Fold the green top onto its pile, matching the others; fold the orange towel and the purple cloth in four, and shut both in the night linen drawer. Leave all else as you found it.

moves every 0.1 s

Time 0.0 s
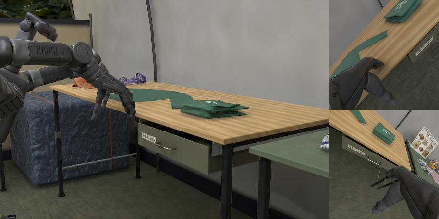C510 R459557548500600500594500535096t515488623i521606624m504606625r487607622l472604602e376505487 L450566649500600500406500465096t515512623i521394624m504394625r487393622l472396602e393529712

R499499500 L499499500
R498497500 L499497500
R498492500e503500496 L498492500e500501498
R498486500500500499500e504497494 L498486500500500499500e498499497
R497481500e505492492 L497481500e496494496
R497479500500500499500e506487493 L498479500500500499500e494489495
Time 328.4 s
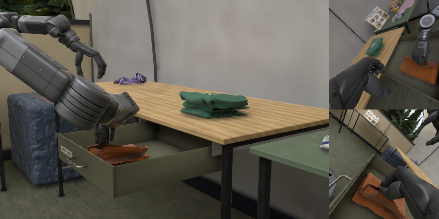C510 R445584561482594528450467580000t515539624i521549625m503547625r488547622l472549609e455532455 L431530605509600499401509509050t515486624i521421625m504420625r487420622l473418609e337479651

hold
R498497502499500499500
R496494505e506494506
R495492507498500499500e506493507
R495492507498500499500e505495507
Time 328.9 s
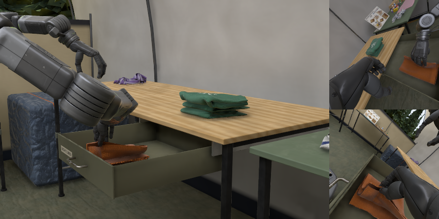C510 R444582563483595525450470581000t515539624i521549625m503547625r488547622l472549609e457530457 L431530605509600499401509509050t515486624i521421625m504420625r487420622l473418609e337479651

R495492507
R495493507499500499500
R496493506499500499500
R496492506499500498500
R495492506498500499500
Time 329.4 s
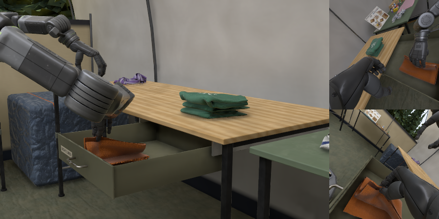C510 R442579566485596523449472581000t515540624i521549625m503547625r488547622l472549609e459529460 L431530605509600499401509509050t515486624i521421625m504420625r487420622l473418609e337479651

R495493507498500499500
R496493507
R496493506499500499500
R495493506499500499500
R495492506498500499500
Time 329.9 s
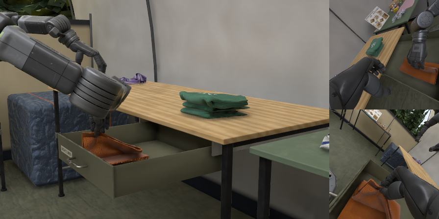C510 R440576570487597521449475582000t515540624i521549625m503547625r488547622l472549609e460527464 L431530605509600499401509509050t515486624i521421625m504420625r487420622l473418609e337479651

R495493507498500499500
R495494507498500498500
R495495508498500498500
R495495508
R495496507498500499500
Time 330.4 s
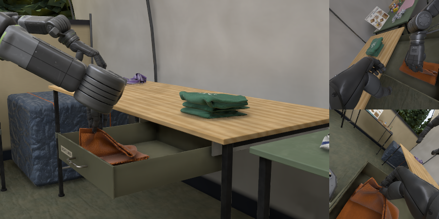C510 R438574574489598518448479583000t515540624i521549625m503547625r488547622l472549609e462526470 L431530605509600499401509509050t515486624i521421625m504420625r487420622l473418609e337479651

R495495507498500499500
R494495508498500498500
R495495508498500498500
R495495507498500499500
R495495507498500499500
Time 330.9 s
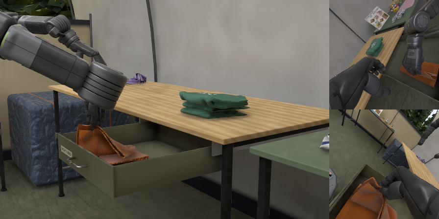C510 R435572578491599513448484584000t515540624i521549625m503547625r488547622l472549609e463525476 L431530605509600499401509509050t515486624i521421625m504420625r487420622l473418609e337479651

R494495507498500499500
R494495507498500498500
R495497507
R495500506499500499500e501496510
R496501506499500499500e501497510
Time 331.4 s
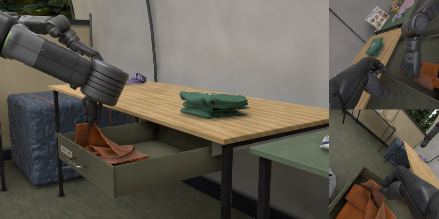C510 R433571582493599510447488584000t515540624i521549625m503547625r488547622l472549609e463523481 L431530605509600499401509509050t515486624i521421625m504420625r487420622l473418609e337479651

R496501506499500499500
R495501506499500499500
R496500505499500499500
R497500503
hold
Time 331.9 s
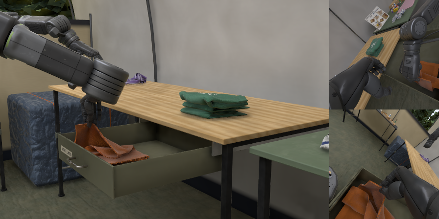C510 R431572585495599509447490584000t515540624i521549625m503547625r488547622l472549609e463523485 L431530605509600498401509509050t515486624i521421625m504420625r487420622l473418609e337479651

hold
hold
hold
R500499498
hold
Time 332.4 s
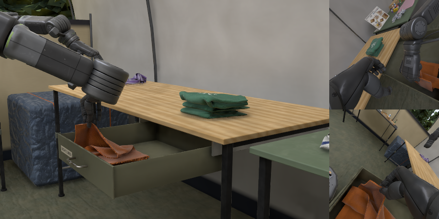C510 R431572584495599509447490584000t515540624i521549625m503547625r488547622l472549609e463523485 L431530605509600498401509509050t515486624i521421625m504420625r487420622l473418609e337479651

hold
hold
hold
hold
R498499502
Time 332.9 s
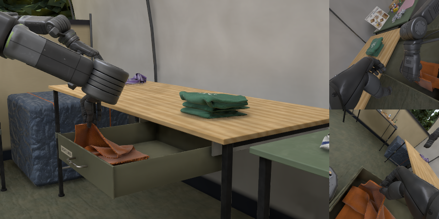C510 R431572584495599509447490584000t515540624i521549625m503547625r488547622l472549609e463523485 L431530605509600498401509509050t515486624i521421625m504420625r487420622l473418609e337479651

R498500504501500501500
R497500505
R498500504
R497499504501500500500
R497500504502500501500
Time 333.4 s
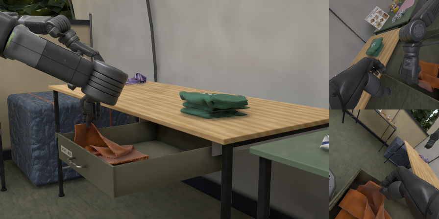C510 R430572587493599510447488584000t515540624i521549625m503547625r488547622l472549609e462524487 L431530605509600498401509509050t515486624i521421625m504420625r487420622l473418609e337479651

R497500505
R498500505
R498499504501500500500
R498499504502501501500
R497500504
